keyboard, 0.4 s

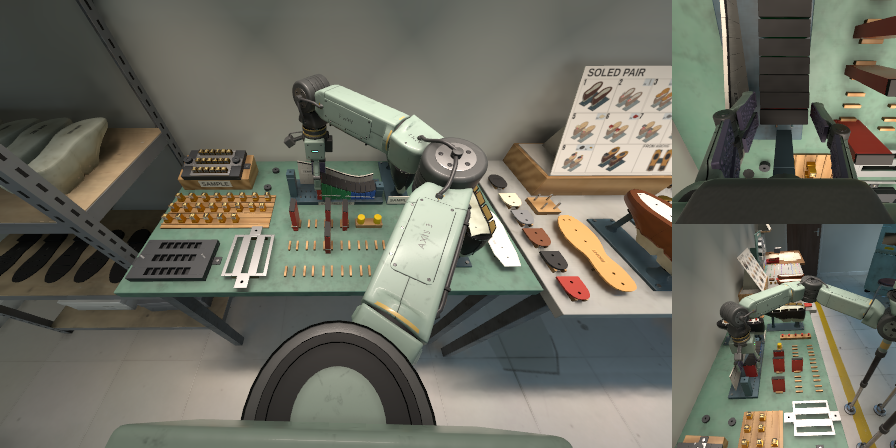R -57 454 570, 0 100 0, 1 0 -100, 63. Base. Head 1 50. Camera 544, 0 77 64, 100 0 0

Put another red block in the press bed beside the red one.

> r41 s1
